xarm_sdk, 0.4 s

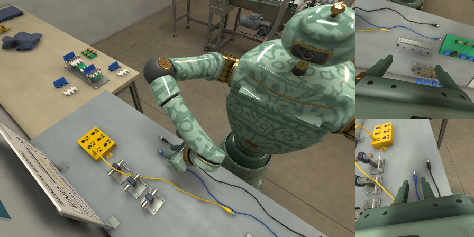R 469 -236 928, 3 -72 -70, -100 -5 1, 32. L 539 221 1113, 0 0 -100, 0 100 0, 110. Base. Camera 682 -21 1531, -47 -38 -79, -61 79 -2
right.set_servo_cartesian([469.4, -235.8, 927.7, 179.3, -45.8, -86.3])
right.set_gripper_position(243)
left.set_servo_cartesian([538.8, 221.3, 1113.1, 180.0, 0.0, -180.0])
left.set_gripper_position(850)
base.move(0.0, 0.0, 0.0)

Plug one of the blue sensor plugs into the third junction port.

right.set_servo_cartesian([470.3, -242.0, 922.0, 179.5, -45.7, -86.4])
left.set_servo_cartesian([538.7, 221.1, 1113.1, 179.9, 0.0, -180.0])
base.move(0.1, 0.0, 0.0)
